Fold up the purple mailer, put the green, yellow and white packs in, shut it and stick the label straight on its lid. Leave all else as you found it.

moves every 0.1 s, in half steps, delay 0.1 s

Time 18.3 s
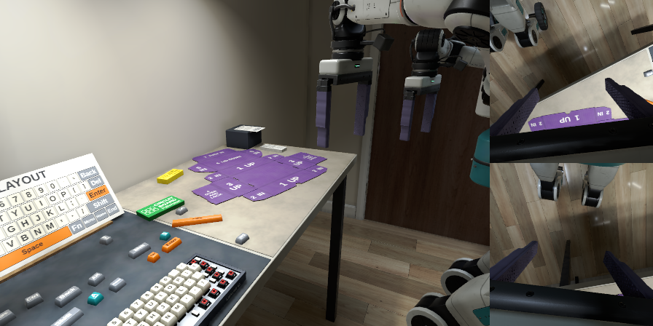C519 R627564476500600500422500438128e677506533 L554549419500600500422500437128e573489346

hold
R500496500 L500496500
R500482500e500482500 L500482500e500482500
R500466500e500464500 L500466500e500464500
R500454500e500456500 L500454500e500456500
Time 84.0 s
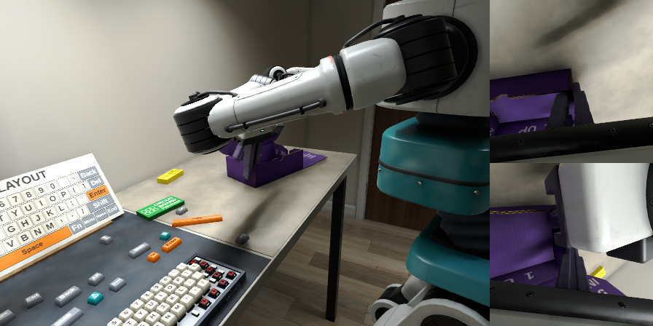C519 R490574468454585475426448457000e594521500 L499586459484596521424502435009e481528376

hold
R500506507 L502518499
R504472509498506494500 L502510499
R531456525488522496500
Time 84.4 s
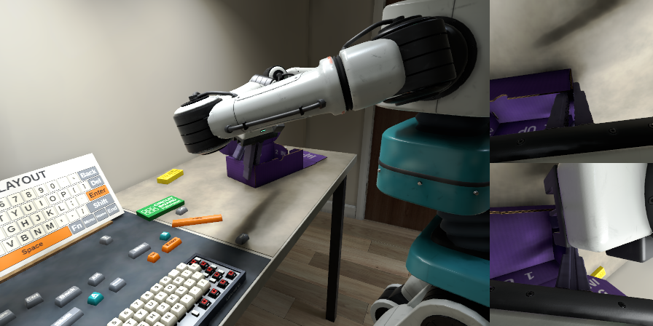C519 R490574468455586475426449457000e594520500 L499586459484596521424501435009e481528376

R564458540476538499500
R584480553466546498500
R592496555457548497500
R595500555455548496500
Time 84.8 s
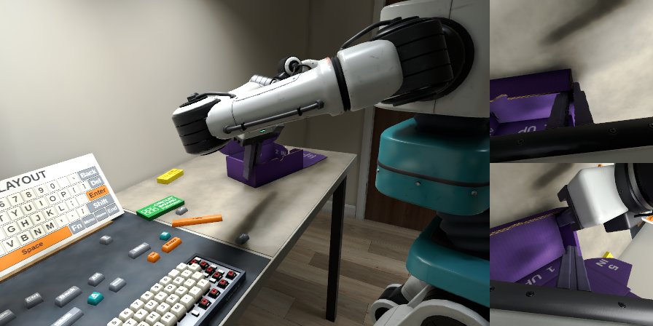C519 R502567476450582473418445486000e609520509 L499586459484596521424502435009e481528376

R595502558456546495500e633516526
R590506566467532500500
R583510573479516504500
R581512574487508506500
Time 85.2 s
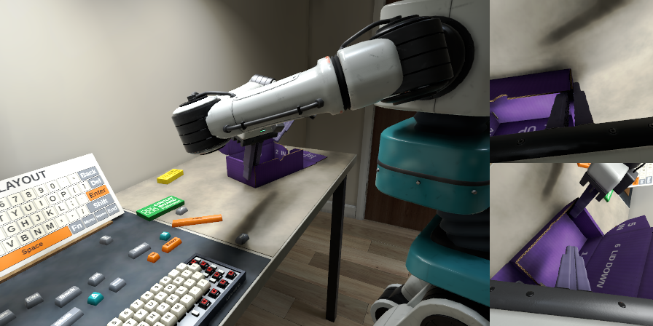C519 R524567489440573467420447529000e639524514 L499586459484596521424502435009e481528376

R581510574491506508500
R584506574499500510500 L499508498503500493500
R586506573509494511500 L498508497506500491500
R586506571514492510500 L498508497507500488500e499514472
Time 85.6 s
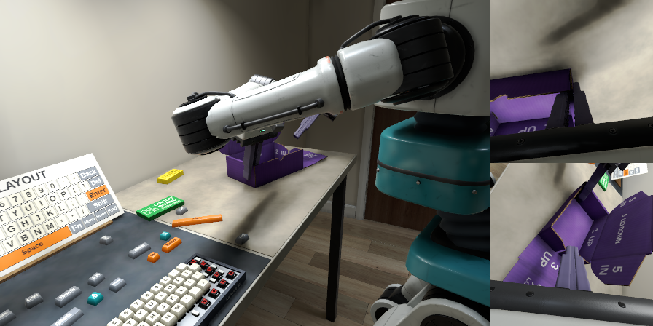C519 R543568505433566466426444536000e661524511 L499586459486596522424503435009e481528375

R585508569516490511500 L498508497507500488500
R578522562528484518500 L498508497507500488500
R568538549541478526500 L499508498508500490500
R549552532550474530500
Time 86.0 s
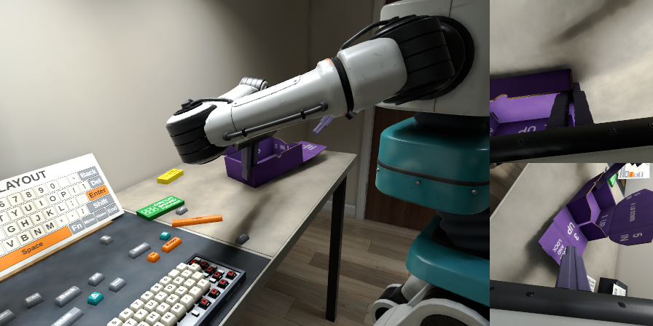C519 R562571519429564470430432520000e676520506 L499586459493596528424514436009e480530368

R530558516553474527500 L502508499501500497500
R506554501536482519500
R482542488514490507500
R458526475e470524512
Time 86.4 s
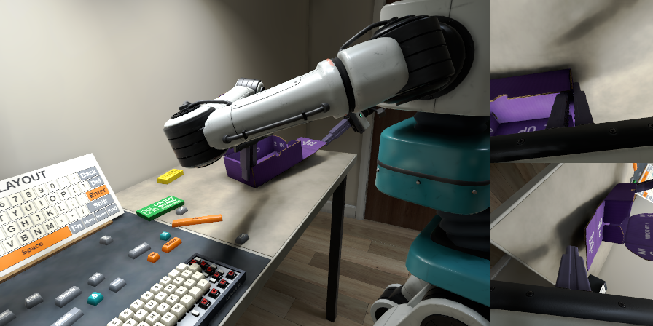C519 R569582523422559478444419484000e684520501 L499586458496595531425517436009e480530366

R444510469501498497500e465518516
R461502477
hold
hold
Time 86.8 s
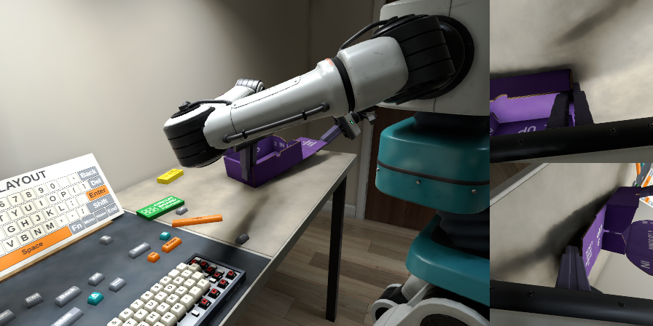C519 R560586518423559477444420481000e678525504 L499586458496595530425517436009e480530366

R500500500
R497498499500498500520
R493488497504490502500 L503508501495500503500
R490476492508482505540 L503510501491500508500
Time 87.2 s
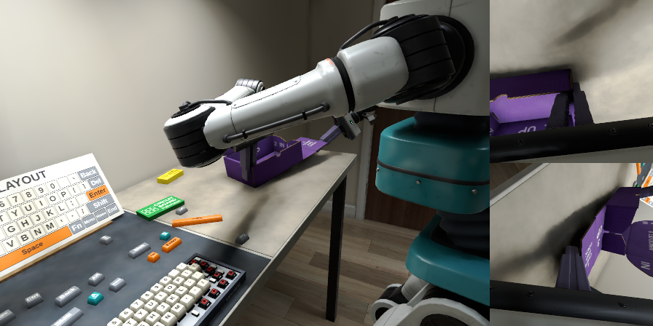C519 R560585518423559477444420481000e678525504 L499586458495595530425517436009e480530366

R489470486508480509500 L503510501489500509500
R486470478507480515540 L503512501488500510500
R480470470505484516528 L504512502488500510500
R476472463501490513524 L503512501489500509500
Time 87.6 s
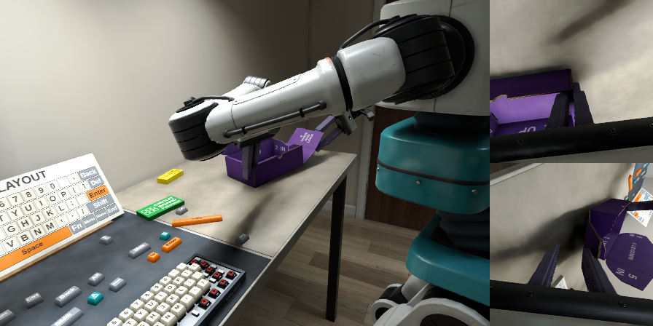C519 R557579515423556469453418468052e676526505 L499586459488596524424507436009e481529373

R468476459496496512500 L502512499493500507500
R463484455490498514506
R460490452490500511500
R457494452494500506496
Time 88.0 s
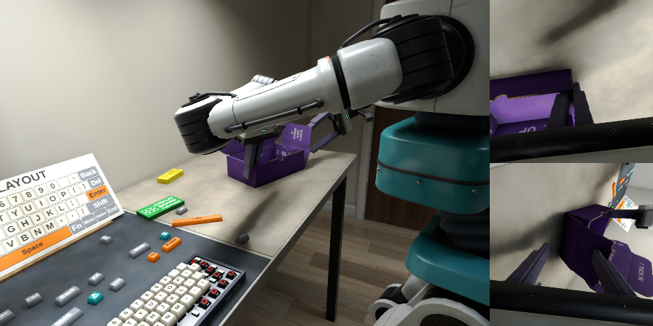C519 R550574506419547465464413468082e674529505 L499586459483596520423500436009e482528377

R457496456494500506500
R461500461494500506483
R466502465501500497500
R469504470513498487491e466478522
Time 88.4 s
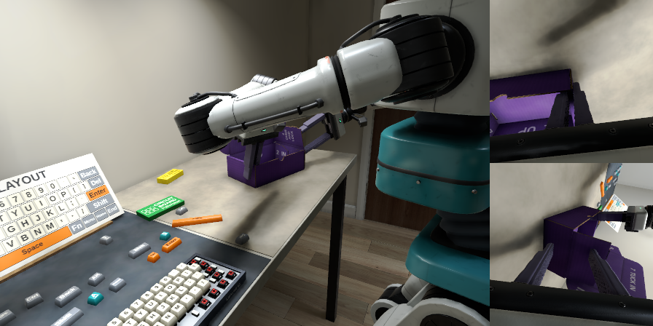C519 R541573496417541463468409472065e669533505 L499586459483597520423500436009e482528377

R478508476525498472500e454456532
R487514484536498460500
R489520486544498450492
R489526490551500443500
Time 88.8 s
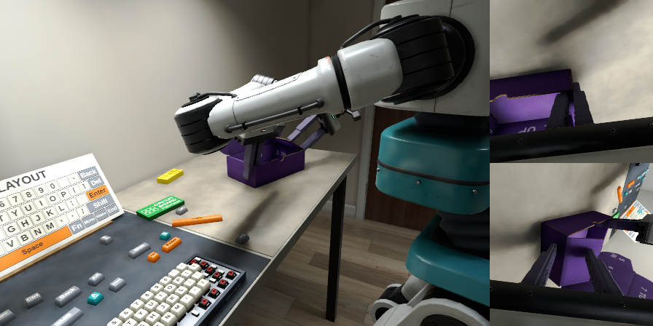C519 R537575492427562471451424457056e660526511 L499586459483597520423499436009e482528377

R490528492555500441493
R493532497553500442500
R494532499544500450496
R498534501534500461500
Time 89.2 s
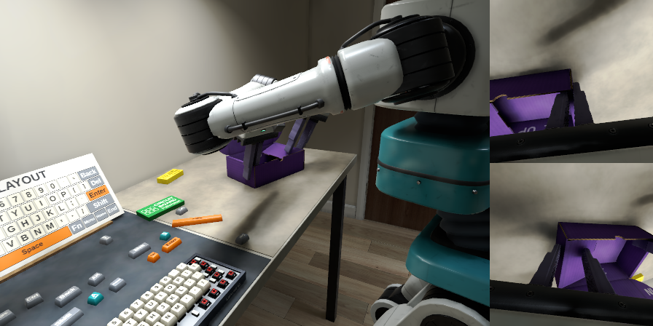C519 R536579491465593504427475436042e630518515 L499586459483597519423499436009e482528377

R501532502526500471496
R503528505521500477500
R503522505514500484490
R505520504506498491493
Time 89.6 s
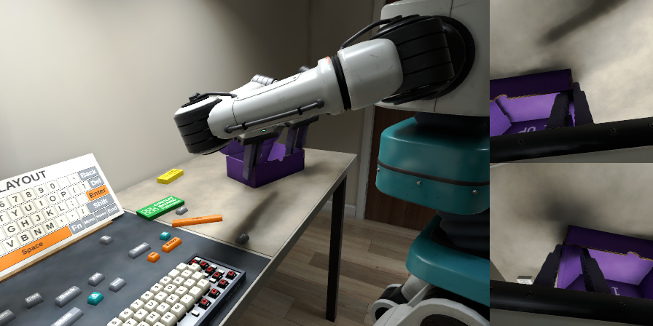C519 R536583492489596526424510435036e609514510 L499586459483597519424499436009e482528377

R503518501500498496490
R503518501496498500490
R506516501490498507490
R507516503485500510500
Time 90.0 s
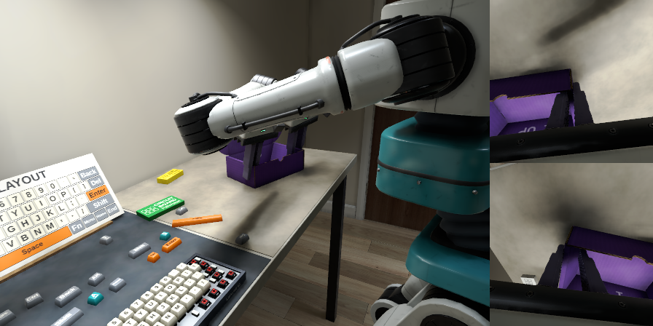C519 R537584493492595529425513435028e608514510 L499586459483597519424499435009e482528377

R507516503487498509490
R507516503490498507490
R508514505492500503490 L505512504
R507512503497500499492
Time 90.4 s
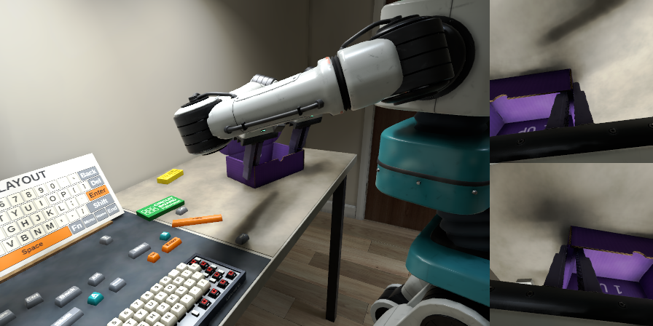C519 R537584494481596520424498435017e618516513 L499586459483597519424499435009e482528377

R506512501500498496493
R503512501500498496494
R502512499501498497495
R501512497499498498495 L504512502
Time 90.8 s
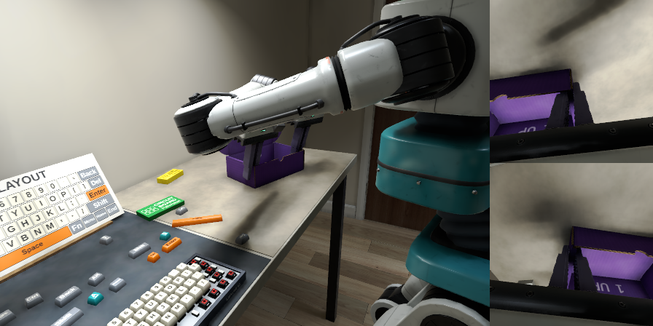C519 R538584494481596519424498435010e619516513 L499586459483597519424499435009e482528377

R501512497497498499495
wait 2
L504506502499500498521
L502496503
L500456504501498497500
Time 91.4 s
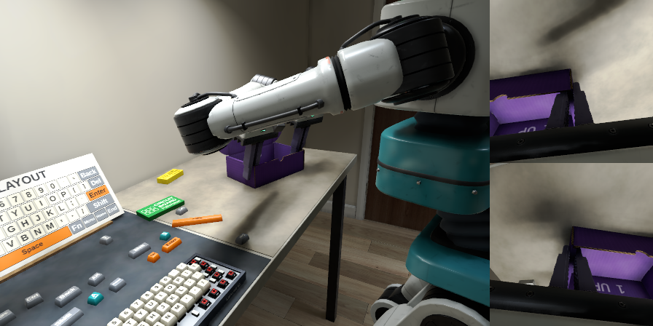C519 R538584494482596520424499436009e618516513 L499586459483597519424499435009e482528377

L502414511505498492495
R501512497497498499500 L513412535509496477472
L530434564513494461500
L546462589516494447500
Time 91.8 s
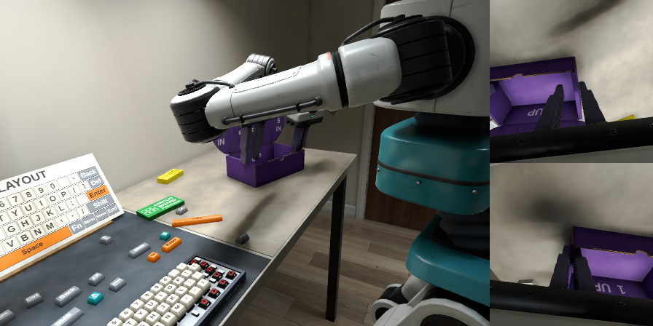C519 R538584494481596520424499435008e618516513 L501571462490597523425508434024e481523378

L555482603518492443500
L561496601516490454500
L565502596513492468500
L569508591508492483500
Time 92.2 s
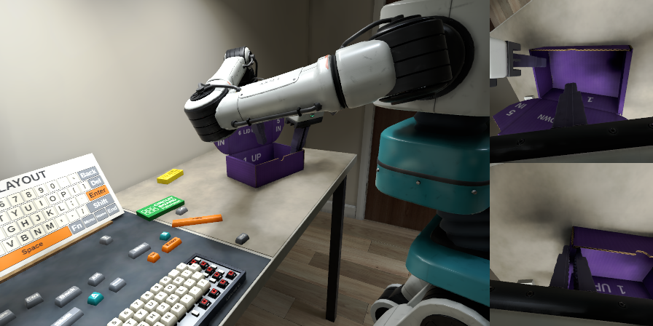C519 R538584494482596520424499435008e618516513 L513565483525591533439542433000e486526389

L566516584506490494500e544514564
L555530567504492500500
R502512499497500499504 L539542549504494500500
R502514499 L519542526
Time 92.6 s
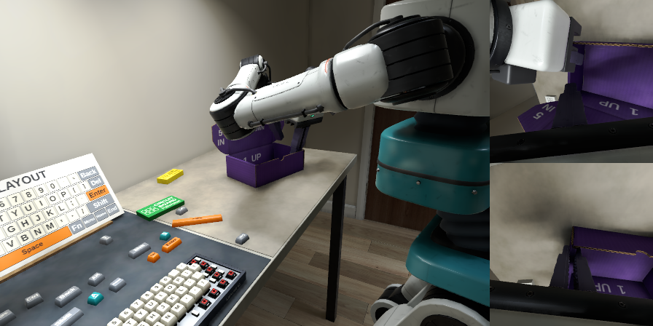C519 R538584494481596520424499435008e618516513 L527569500531587538447550431000e495529402

R502516499 L504536507
R502522499 L496530498
R502526499 L495538496
R502528499 L495542496
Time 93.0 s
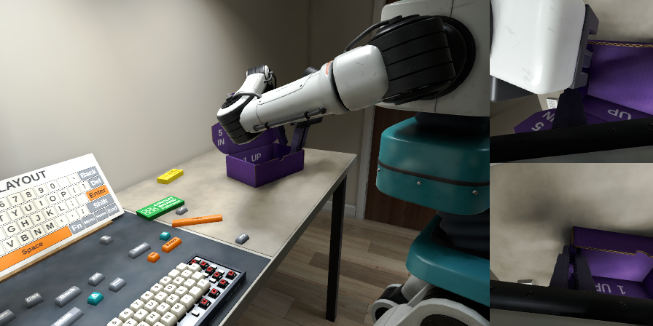C519 R538584494481596520424499435009e618516513 L530574503531586541448552432000e497531403

R502528499 L493542497
L493540497
hold
hold
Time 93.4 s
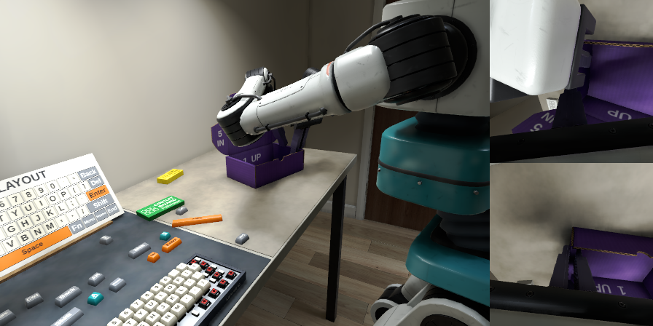C519 R538585494482596520424499435009e618516513 L530575503532585542449553432000e497532403

R502516499497500499490 L484486486494498502530
R502510499 L472434471496496498500
R504508500 L457412449502486482500
L441428419505476463500
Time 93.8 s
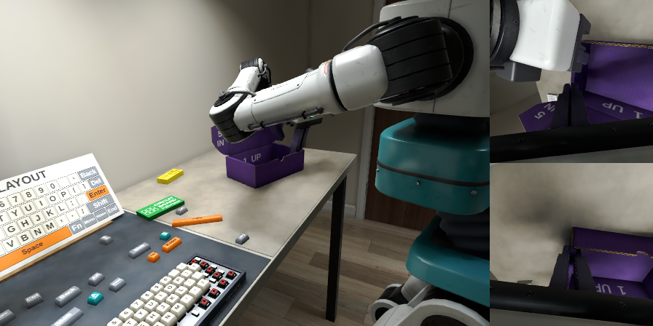C519 R538585494481596520424499435009e618516513 L526565499534584542453554430012e494529401

R502508499 L432446406506472453500
L429450405503472450500e470532384
L426448419496468443500e485526403
L423448433490464433500
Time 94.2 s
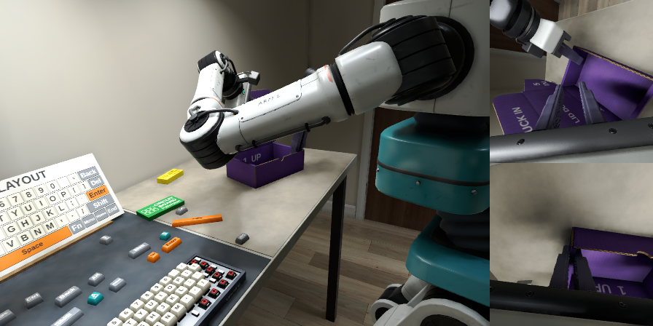C519 R538585494481596520424499435009e618516513 L510553480550568553490565425030e484534377

L422452453482464428500
L426454470477466427500
L428454477474470426500
L427456483472474428500
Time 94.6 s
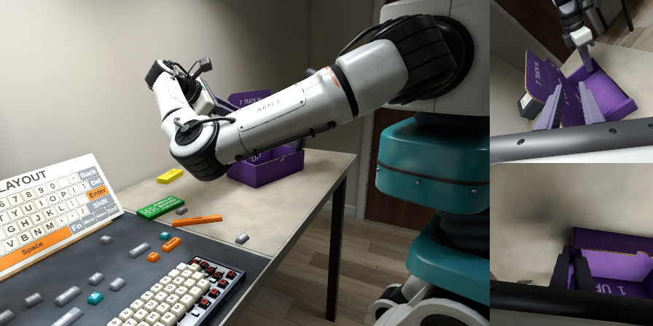C519 R538585494481596519424499435009e618516513 L493541470566545560543543421030e482535367

L429460501472478435500
L435464521475484443490
L478480547484492465500
L526496569495496489500
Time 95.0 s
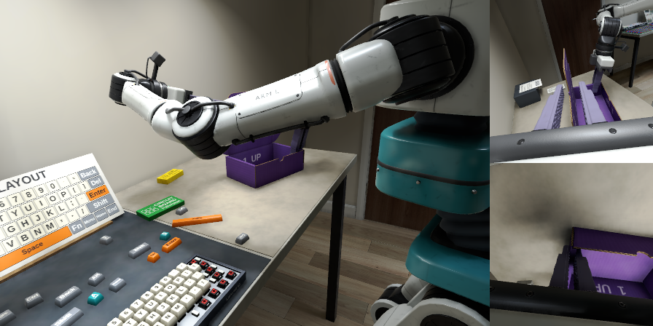C519 R538585494481596519424499435009e618516513 L479532472574524563565500424030e482529376

L553502575
L561502565498500501476
L539502539
L514504515
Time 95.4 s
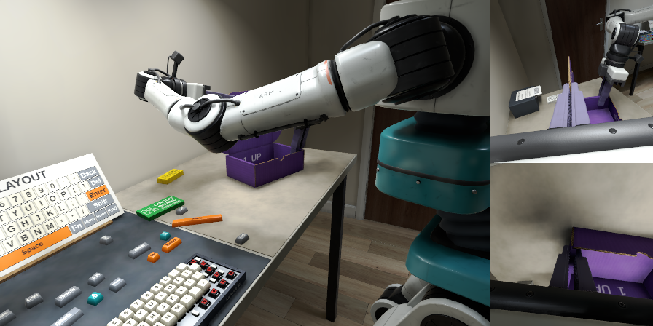C519 R538585494482596519424498435009e618516513 L490532486574524563565498424002e485529385

hold
R501508497 L507510507503498501500
L510510505509498506500
L511510502519498514500
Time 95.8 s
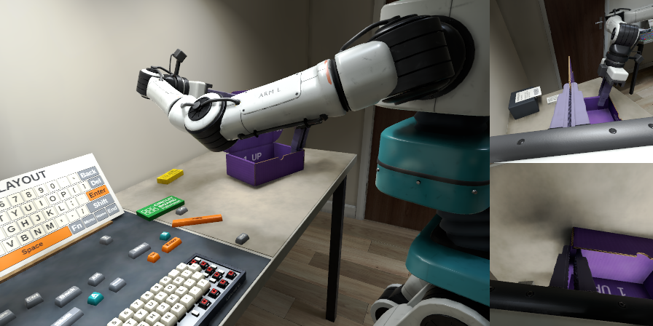C519 R538585494481596519424498436009e619516513 L491531486574525563565500424002e485529385

L516514495537498531500
L520518490554498546500
L522522486563498552500
L521526489565498556500
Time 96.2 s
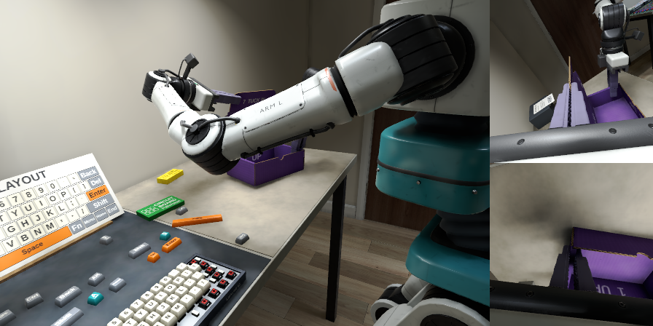C519 R538585494481596519424498436009e619516513 L493532483568522570559540430002e485536376

L521532491566498557500
L519536492566496557500
L517538496563496557500
L514540500558496553528
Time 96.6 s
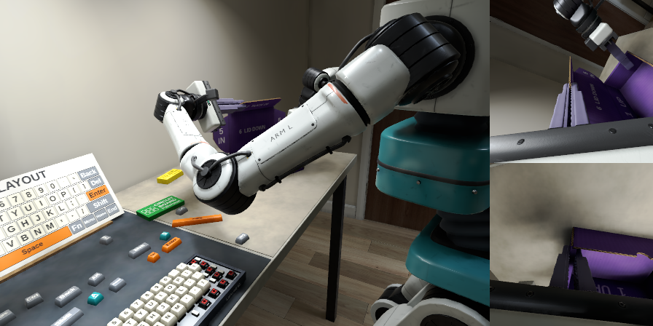C519 R538585494482596519424499435009e619516513 L497537479561511579531588464002e490550364

L516540502536496534500
L522544500512496511540
L516546499503496501535
L505548497
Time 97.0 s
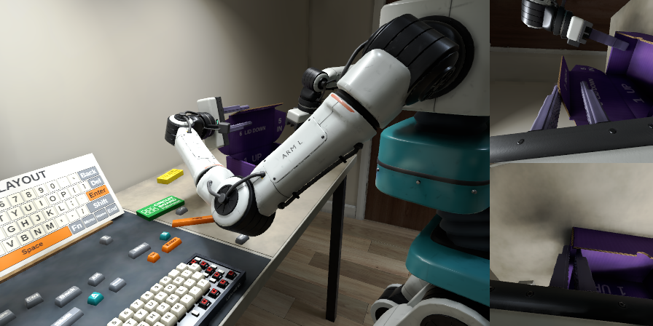C519 R538585494482596520424500435009e618516513 L500544478559504581513598486047e497559361

L500542500
L495538503
L493540507
L491536508
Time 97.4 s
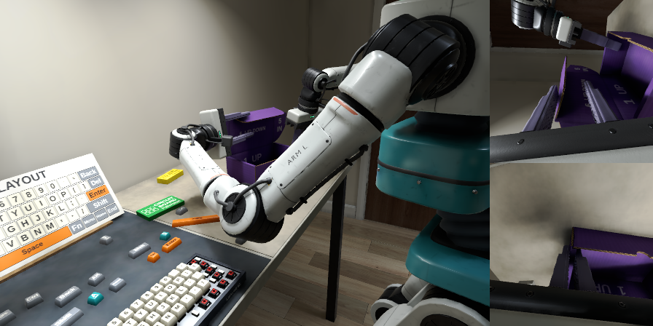C519 R538585494482596520424500435009e618516513 L500551478558502581513598488051e500562360

L497514502
L501492494
L496460498494500499500
L482440502493500497500
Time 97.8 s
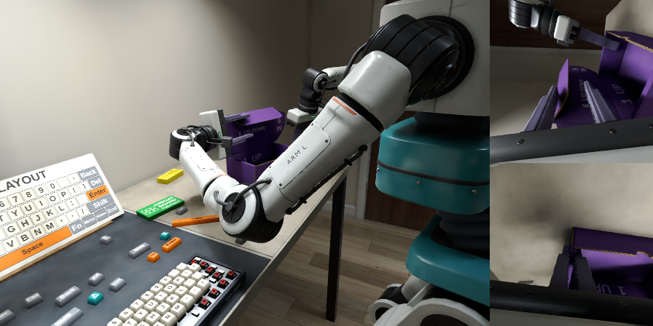C519 R538585494482596520424500435009e618516513 L500550478558503581514598486050e500562361

L464446488493500497500
L448470464495500496500
L440488451495500496500
L441498450
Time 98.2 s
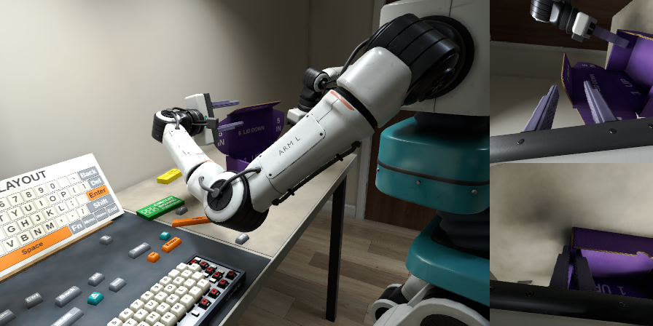C519 R538585494481596519424499435009e618516513 L491541473558505581516597482050e494556360

L462498467499500498500
L488500489
hold
hold
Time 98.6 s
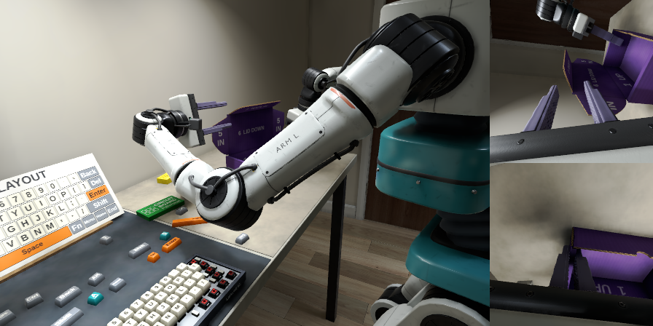C519 R538585494481596519424498435009e618516513 L485540468558506581517597481050e492553357

hold
hold
hold
L499502503
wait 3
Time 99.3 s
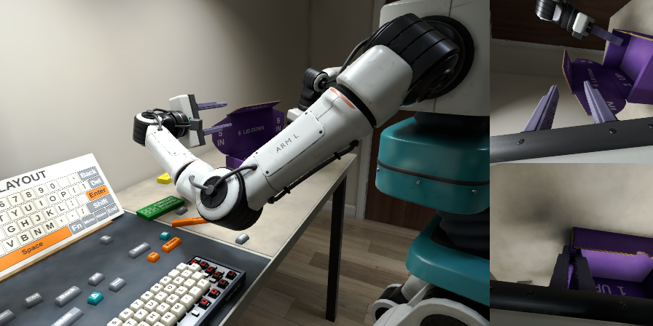C519 R538585494481596519424498435009e618516513 L485541468558506581517597481050e492554357

L472506461487500499528
R504508500 L445514426471498500500
R512506492499496498500 L443528430450492504500
R521506481499492498500 L455544453429488505500
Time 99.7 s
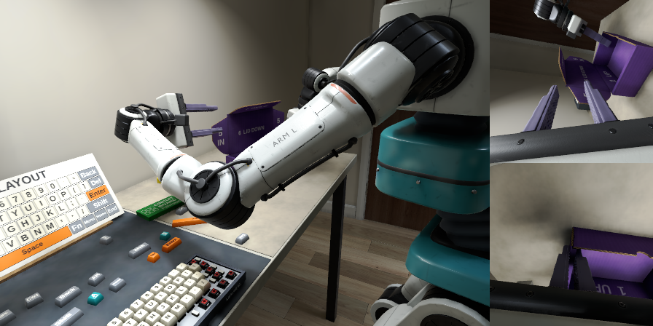C519 R538585493481596519425498434009e618516513 L477543458557519580517593466054e489549352

R525506479498492501500 L462550463422484505500
R524506482498492501526 L461552466423478507500
R517508489499494498500 L461550466426472510500
R509508496 L460546464426468515500
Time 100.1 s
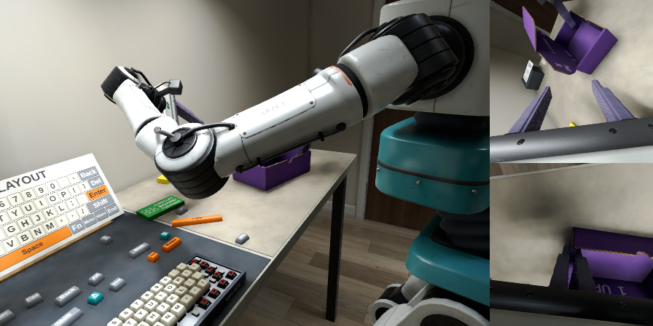C519 R542585489479596518429498430009e621516514 L468554450544564563521561423078e481535349

L460544464428464518500
R503492501 L461542461432460520500
R509452492 L459540460437458524500
R516410487498504501495 L458538461439456530500
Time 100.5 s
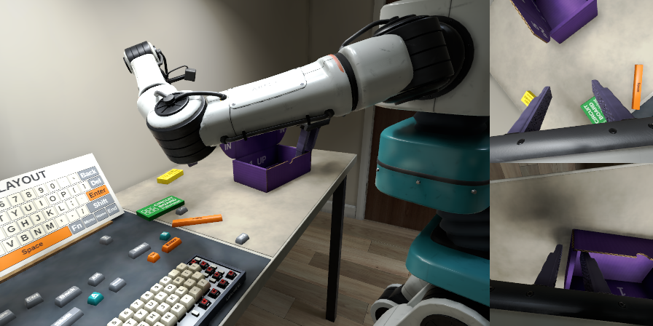C519 R544584488480597517429498429035e622516514 L459563442518594528539519410078e478524357

R515396497489518505500 L459534460442456535500
R506406517478536507500 L461532461447456539500e500470555
R495428537469552508500 L459530462450456544500e501458554
R487450546462564508500 L462524463456460545500e504452554
